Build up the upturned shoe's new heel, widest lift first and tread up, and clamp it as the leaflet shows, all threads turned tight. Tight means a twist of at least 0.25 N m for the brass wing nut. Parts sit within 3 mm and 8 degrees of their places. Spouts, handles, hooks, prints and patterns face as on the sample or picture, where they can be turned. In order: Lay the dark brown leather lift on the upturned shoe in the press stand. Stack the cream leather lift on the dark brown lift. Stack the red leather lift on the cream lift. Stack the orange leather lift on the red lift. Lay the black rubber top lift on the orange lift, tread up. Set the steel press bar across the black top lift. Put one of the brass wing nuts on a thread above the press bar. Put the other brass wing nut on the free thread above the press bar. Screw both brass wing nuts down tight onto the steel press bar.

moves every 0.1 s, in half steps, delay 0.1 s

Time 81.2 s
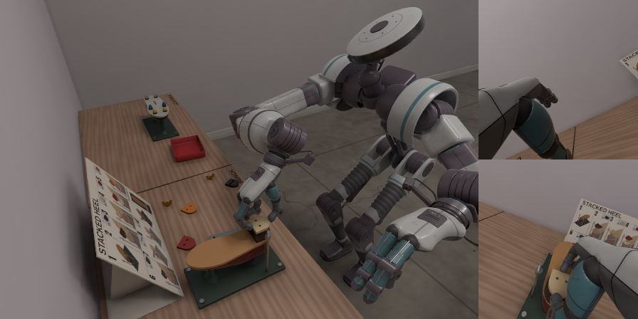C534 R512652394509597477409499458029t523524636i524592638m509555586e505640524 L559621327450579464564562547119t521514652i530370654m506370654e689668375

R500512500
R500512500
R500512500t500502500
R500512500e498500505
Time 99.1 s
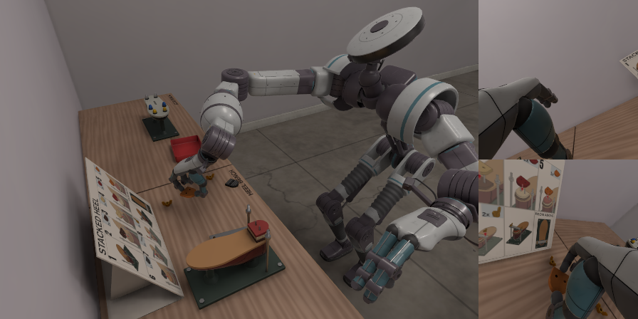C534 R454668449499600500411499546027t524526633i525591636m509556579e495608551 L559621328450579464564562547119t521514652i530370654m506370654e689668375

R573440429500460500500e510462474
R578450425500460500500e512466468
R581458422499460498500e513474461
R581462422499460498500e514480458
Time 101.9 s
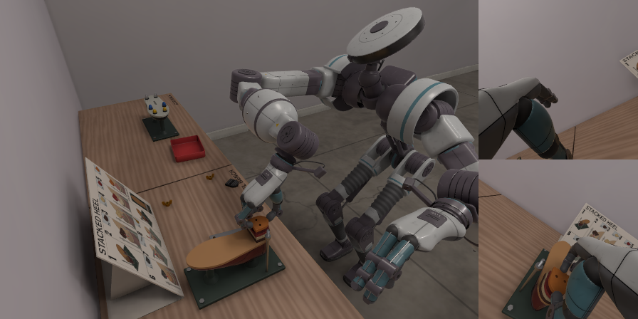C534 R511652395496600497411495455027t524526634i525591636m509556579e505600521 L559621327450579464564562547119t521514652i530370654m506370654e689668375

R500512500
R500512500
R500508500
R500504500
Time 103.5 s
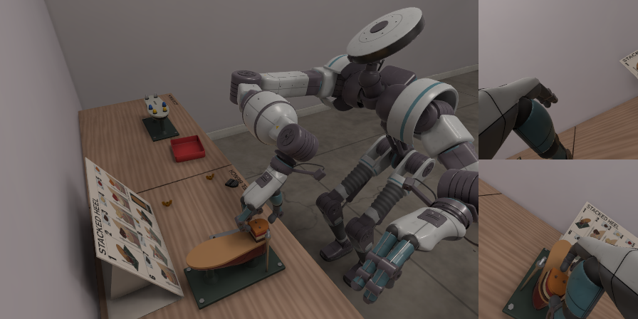C534 R511653395496600497411495455037t522519640i523598642m509555582e505602521 L559621327450579464564562547119t521514652i530370654m506370654e689668375

R488466547500504500500t499500501i500499500m500500507
R481488585500508500500t500500501m500501505e469494573
R473512611499520498500t501499501m500501504e466498586
R473526620501532497500e472502579
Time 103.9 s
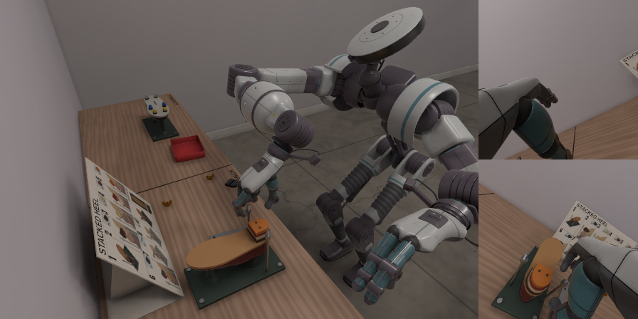C534 R508648407496600497409495459036t522519641i523598643m509554591e502598529 L559621327450579464563562547119t521514652i530370654m506370654e689668375

R475536619503542497500e477510570
R476540616504546498500e481518559
R475542614504546498500e483520558
R473542615504546498500e489486562
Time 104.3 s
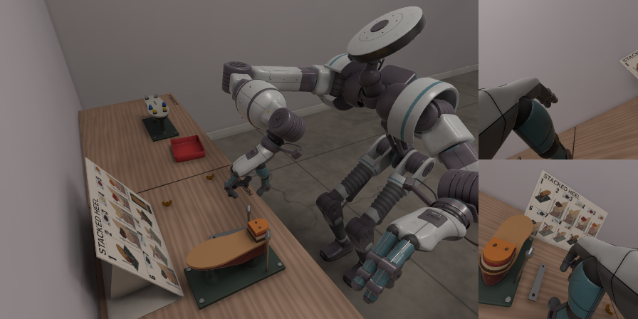C534 R504654428496600497402496483037t522519642i523597643m509554593e497600545 L559621327450579464563562547119t521514652i530370654m506370654e689668376

R473540615503548497500e496452559
R474538617503548497500e502436558 Le499498498
R477542618503546497500e505440559
R473538615504546498500e507446554
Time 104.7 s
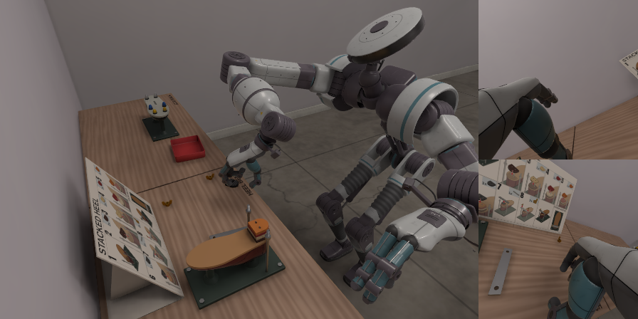C534 R498663452498600499401498516037t522519642i523597643m509554593e495594558 L559621328450579464564561547119t521514652i530370654m506370654e689668375

R474544617503546497500e500482559
R474546613503542497500e494512569
R478550602501530497500e494524569
R481552585502516499500
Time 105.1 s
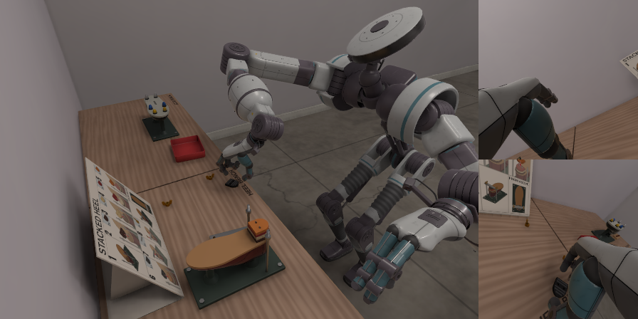C534 R493672478499600499412500548037t522519642i523597643m509554593e495589572 L559621327450579464563562547119t521514652i530370654m506370654e689668375

R488548551503506501500
R495542522
R499526503
R500510500
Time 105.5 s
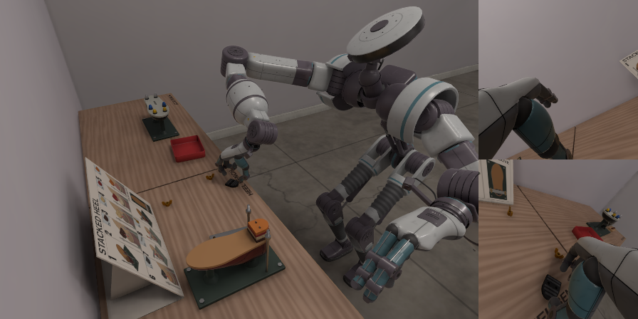C534 R490681488499600500414499552037t522519642i523597643m509554593e494595581 L559621328450579464563562547119t521514652i530370654m506370654e689668375

hold
hold
hold
R501510497t501502497i501498497
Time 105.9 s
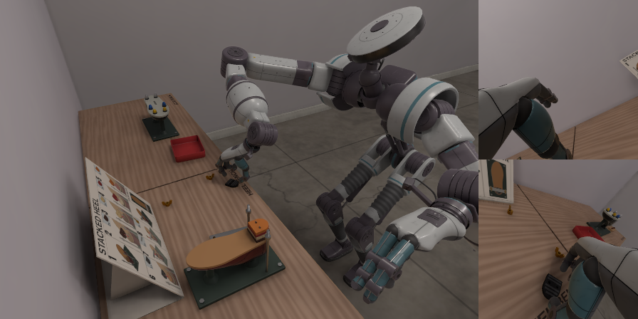C534 R490682488499600500414499552037t522519642i523597643m509554593e494595581 L559621328450579464564562547119t521514652i530370654m506370654e689668375

R500522496499502498500t501503496i500499499
R501528497t500504499i500497499m500500499
R500526500t500501498i500499498m500500501e499510492
R500520500t500500501i500499500m499500500e499504494
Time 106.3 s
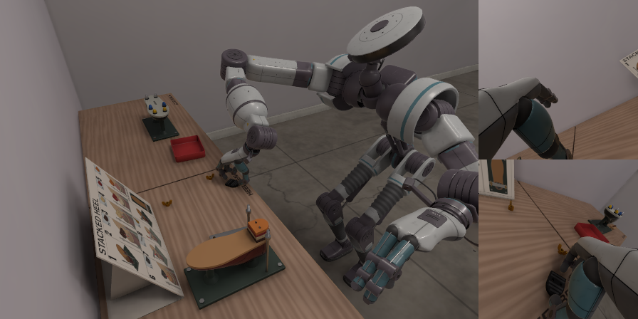C534 R491686487500600500415500552032t523522639i523595641m509554592e494598580 L559621327450579464564562547119t521514652i530370654m506370654e689668375

R500516500t500502500i500498500m500500499
R499510498t501500498i501500498m499500500
R500510500t500500499i500499500m501500500
R500510500t500502499i500497499m500500498
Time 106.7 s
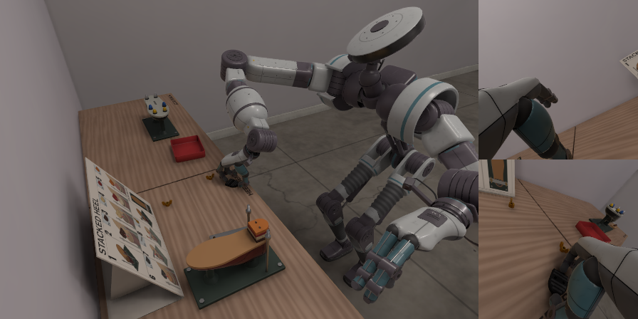C534 R490689487499600500415499552031t523523638i524594639m508554592e493599579 L559621328450579464563562547119t521514652i530370654m506370654e689668375

Rt501505499i501494499m501500496
Rt501506499
Rt501504499m500500496
Ri500498499m500500496
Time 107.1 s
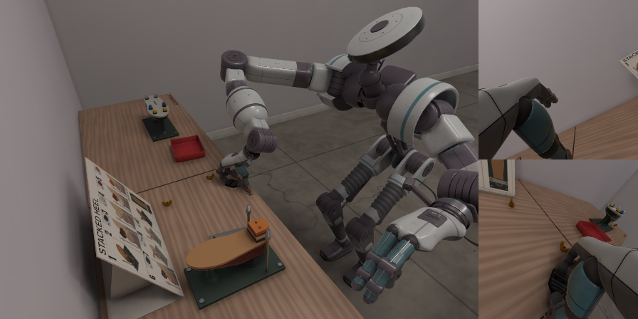C534 R490689487499600500415499552026t523526637i524590638m509554589e493599579 L559621327450579464563562547119t521514652i530370654m506370654e689668375

R500506500t500502499m500500496
Rt500503499i500497499m500500496
R500508500t500503498m500500496
R500510500i500497499m500500496
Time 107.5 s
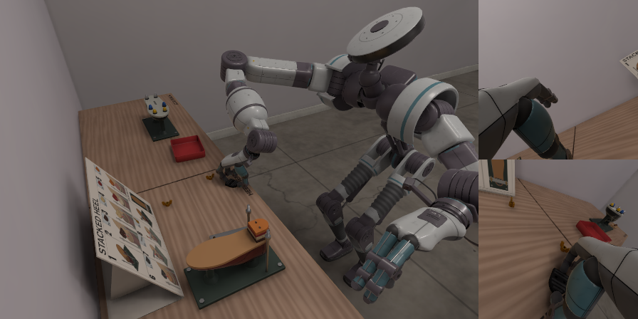C534 R490689487499600500415499552026t524526636i524590637m509555584e493599579 L559621327450579464563562547119t521514652i530370654m506370654e689668375

R500512500m500500497
Rm500501497
Rt501507497i501493498
hold
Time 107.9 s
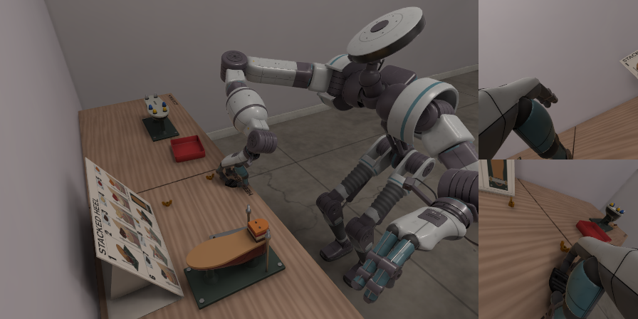C534 R490690487499600500415499553026t524526635i525590636m509555579e493599579 L559621328450579464563562547119t521514652i530370654m506370654e689668375

R502510499
hold
hold
R502484499
R502456499e503474507
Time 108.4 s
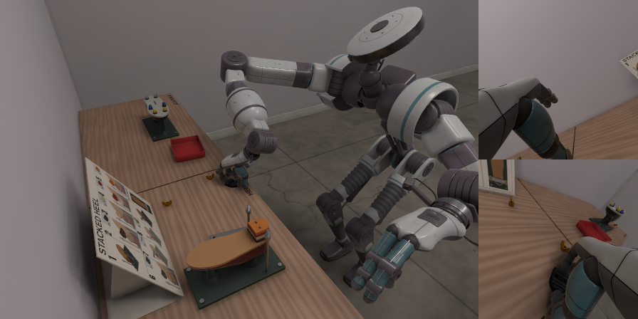C534 R490690487499600500415499553025t524527633i525590635m509556579e493600578 L559621328450579464563562547119t521514652i530370654m506370654e689668375

R500418496500498500500e509452511 Le500500500
R501392488500494500500e512440512
R509384465502484499500e513440494
R515392441502474499500e513440476
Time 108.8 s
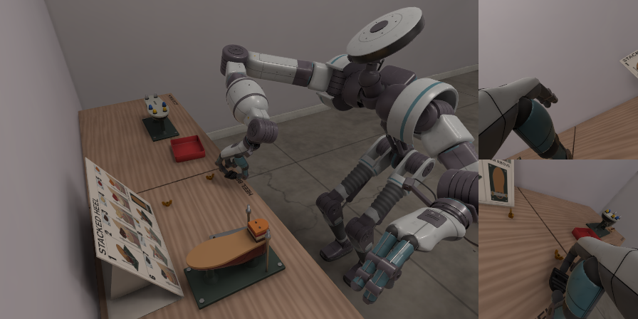C534 R490676486499600500414499551025t524527633i525590636m509556579e495592580 L559621327450579464563562547119t521514652i530370654m506370654e689668375

R520410412500466500500e513446452
R523430395500462500500e511460438
R524446384500460500500e510474425
R524458379500460500500e511480423
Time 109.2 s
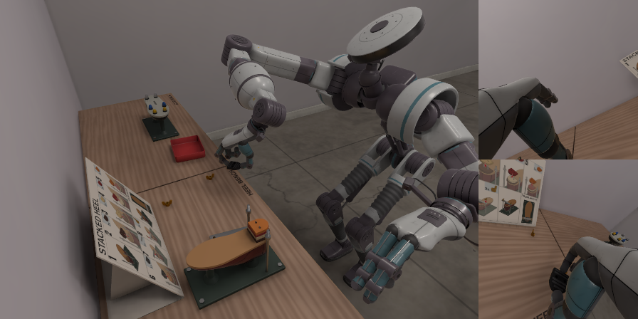C534 R494656470499600501405499531025t524528633i525590636m509556579e497581572 L559621327450579463564562547119t521514652i530370654m506370654e689668375

R525462377498460501500e514484419
R526464374497460499500e515490421
R528466373497460499500e517490422
R527468376498460501500e519492426
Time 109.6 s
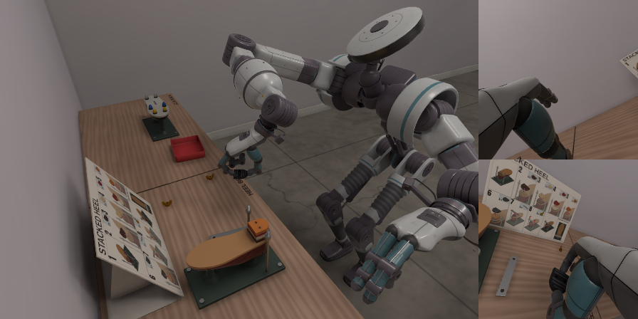C534 R500648445499600501400499502025t524528633i525590636m509556579e500577555 L559621327451579463564561547119t521514652i530370654m506370654e689668375

R527466376496460502500e521496425
R526468374496460500500e521504425
R526474372497462499500e524508421
R525484377498466501500e526514418
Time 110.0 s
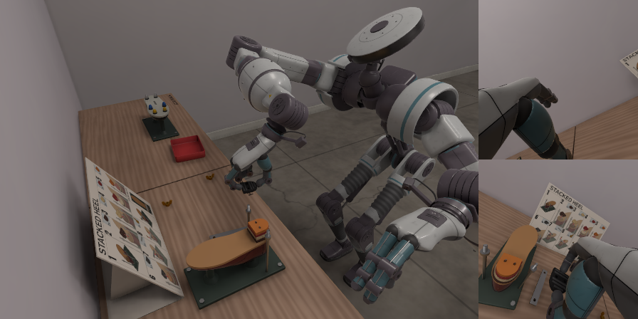C534 R505642422499600501403500478025t524528633i525590636m509556579e505576538 L559621327451579463564561547119t521514652i530370654m506370654e689668375

R522510393496476502500e524522423
R517536420496486500500e518530437
R506550455e507528466
R502546484
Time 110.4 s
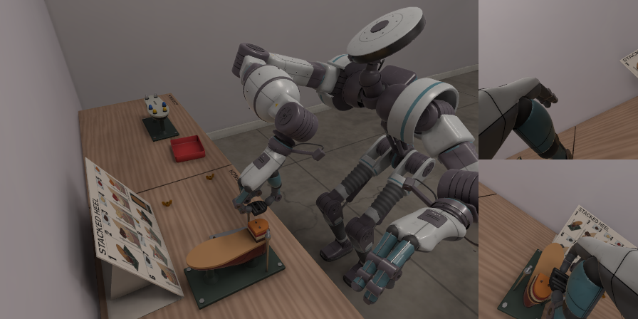C534 R511642397499600501410500457025t524528633i525590636m509556578e510579522 L559621327451579464564561547119t521514652i530370654m506370654e689668375

R498530501498500501500
hold
hold
R500502500
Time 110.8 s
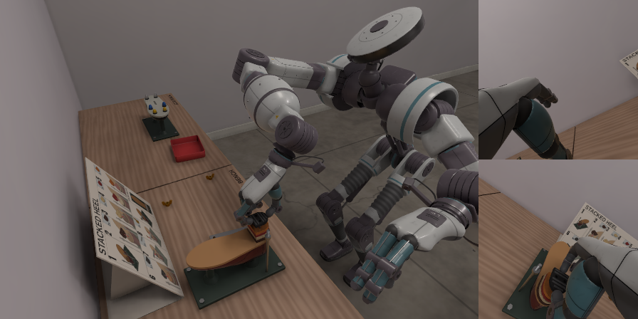C534 R511648395499600500410499456025t524528633i525590636m509556578e510582520 L559621328450579464564562547119t521514652i530370654m506370654e689668375

hold
hold
hold
R498500501
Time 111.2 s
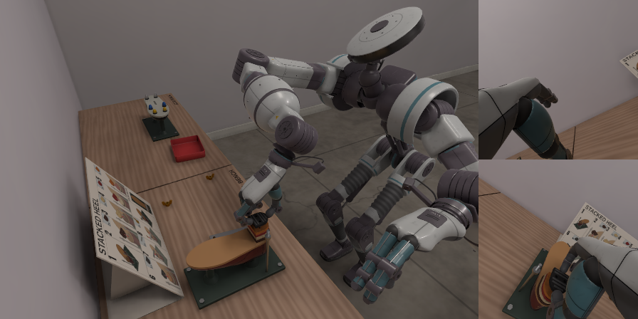C534 R511648395499600500410499456025t524528633i525590636m509556578e510583520 L559621327450579464564562547119t521514652i530370654m506370654e689668375

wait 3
R500504500497500503500
R503506501494498507500
R503510503
R501510502497500503500
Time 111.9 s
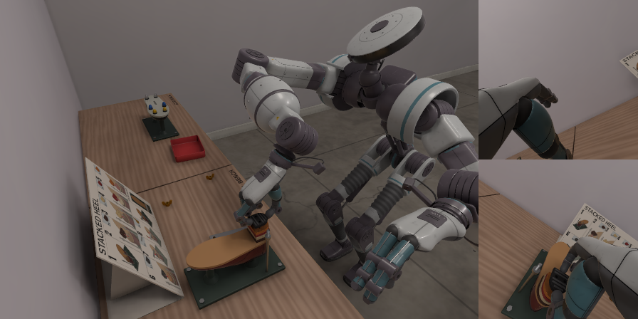C534 R511649395498600499410498456025t524528633i525590636m509556578e510583521 L559621327450579464564562547119t521514652i530370654m506370654e689668375

R500512500
R500514500
R500514500
R500512500
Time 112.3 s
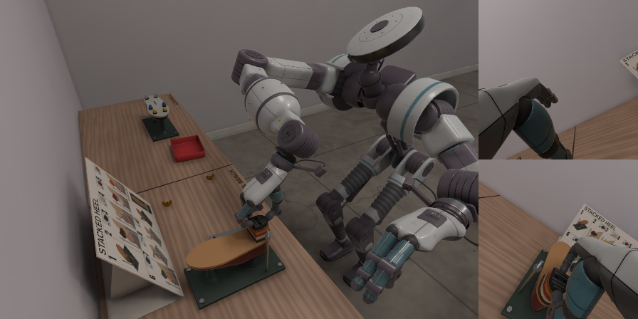C534 R511651395495600497410495456025t524528633i525590636m509556578e509584521 L559621327450579464564562547119t521514652i530370654m506370654e689668375

R500508500
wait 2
R500502500t500504500i501494498
R500500500t500502500i500497499
Rt500500499i500500501
R500500500t500499500i500501500
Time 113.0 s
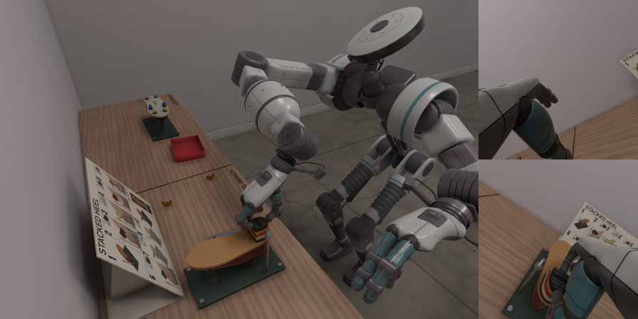C534 R511652395496600497410495456025t524527633i525590636m509556578e509585521 L559621327450579464564562547119t521514652i530370654m506370654e689668375

R500498500
Rt500499500i500501499
R500496500t500498501i500502500
R500492500t499494507i498506506m500499502
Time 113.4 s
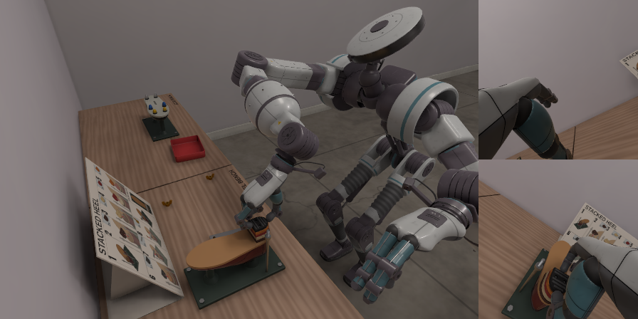C534 R511652395496600497410495456027t524526633i524592636m509556578e509585521 L559621327450579464564562547119t521514652i530370654m506370654e689668375

R500476500t497493508i498505507m500499507
R498454501t499496505m500498509e505476506
R498424501500494500500t500499501i500499501m500499509e507460515
R496404506500484500500m500500507e502458528
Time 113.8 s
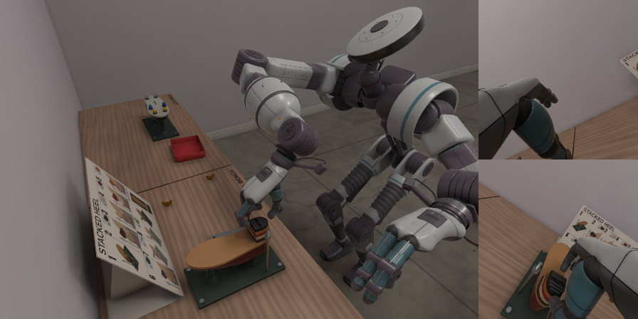C534 R511649395495600497410495456036t522520640i523598642m509554583e509582522 L559621327450579464564562547119t521514652i530370654m506370654e689668375

R479404522502466499500i500499499e484468562
R459426545501450497500m500501503e465492588
R438464563501442497500e451520614
R430504573501438497500e447546621
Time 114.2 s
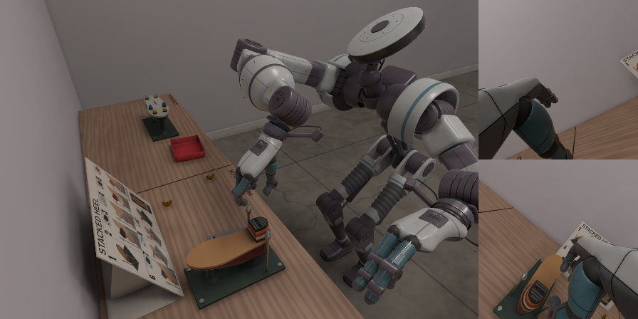C534 R507629399496600497422495437035t523520640i523596642m509554592e507576533 L559621327450579464563562547119t521514652i530370654m506370654e689668375

R433542570501438497500
R441564559501438497500
R455586547501438497500
R467598535501438497500e475594546
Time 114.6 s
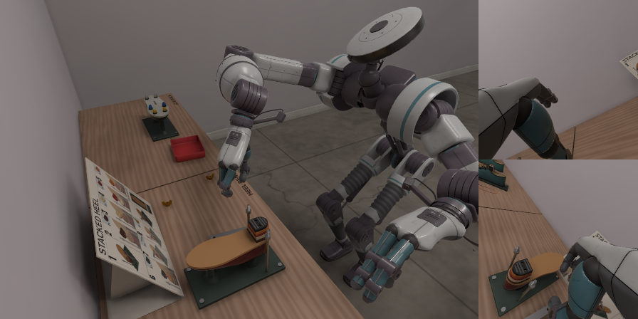C534 R495632412498600497451496413035t523520640i523596642m509554593e497588554 L559621328450579464563562547119t521514652i530370654m506370654e689668375

R478608523501438497500e482598523
R486610513502438499500e489598505
R492612506502440499500e495598489
R498610501500444500500e500590476
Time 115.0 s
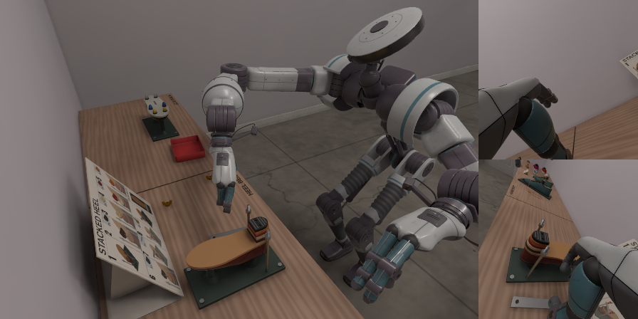C534 R489655419500600498499498400035t523520640i523596642m509554593e493608560 L559621328450579464564562547119t521514652i530370654m506370654e689668375

R500604500500460500500e503574477
R500592500500478500500
R498570501500490500500
R501552502
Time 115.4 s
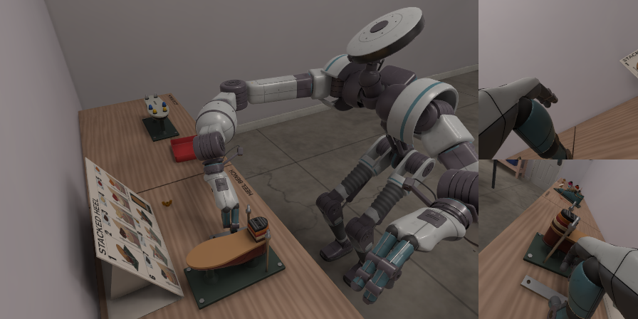C534 R488676419501600498528498404035t523520640i523596642m509554593e493624556 L559621327450579464564562547119t521514652i530370654m506370654e689668375

R500526500
hold
hold
hold
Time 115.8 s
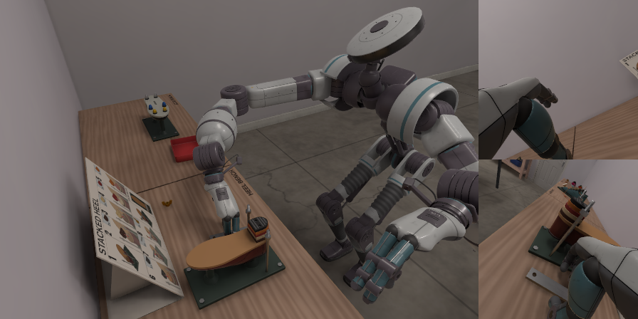C534 R488683419501600498530497405035t523520640i523596642m509554593e494628556 L559621327450579464564562547119t521514652i530370654m506370654e689668375

hold
hold
hold
R500498500
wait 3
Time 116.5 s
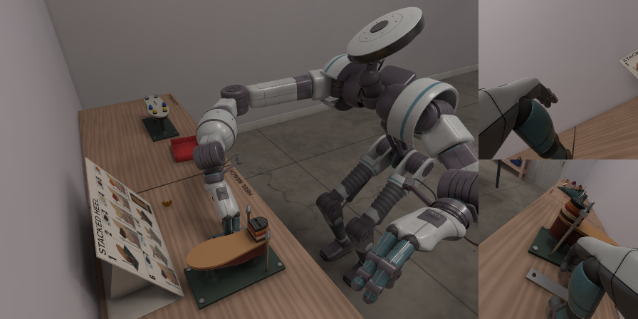C534 R489683419501600498530498405035t523520640i523596642m509554593e494628556 L559621327450579464564562547119t521514652i530370654m506370654e689668375

R501510502t501503494i501497494
R499522503t502507493i502493494
R499528503t501509494i502491495
R498528501t501508498i501496499e500506496
R500522500i500497499e500504496
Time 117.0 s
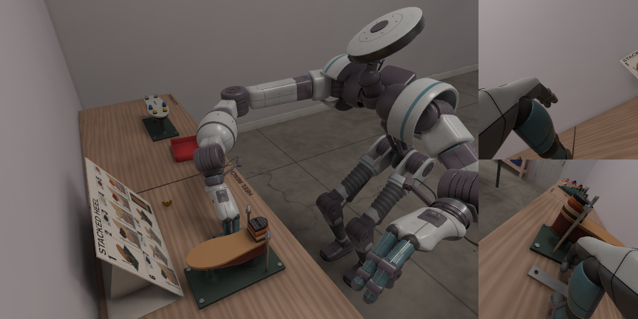C534 R488686419501600498530498405025t524526634i525590636m509554593e494630556 L559621327450579464564562547119t521514652i530370654m506370654e689668375

R502516499t500497502
R502512499t500497499i501494499m500500499
R500508500t500499499i500499500m499500500
Rt500502499
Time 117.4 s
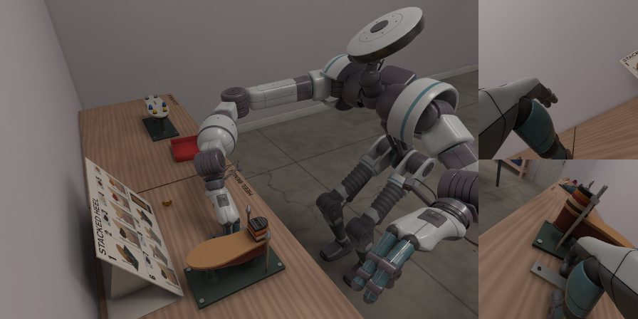C534 R489690419501600498530498405021t524529634i525586635m509554593e494631556 L559621327450579464564562547119t521514652i530370654m506370654e689668375

Ri500499500
R500504500t500504499i500497499m500500496
Rt500505499i501495499
Rt500506499i501494499m501500496
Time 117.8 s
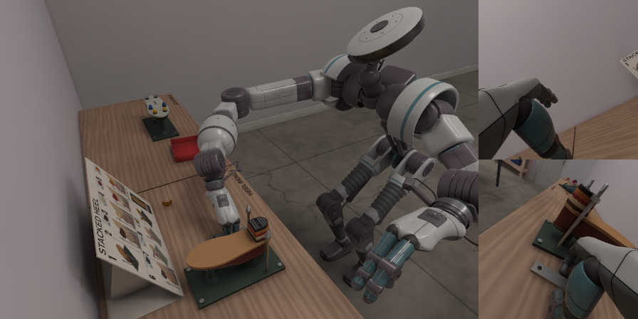C534 R488690419501600498530498405018t524531632i526584634m508554592e494631556 L559621328450579464564562547119t521514652i530370654m506370654e689668375

R500504500t501510498i502491498m501500496
R500506500t501511497i501490497m500500496
Rt501510497i501491497m500500496
Rt501510497i501490497m500500496
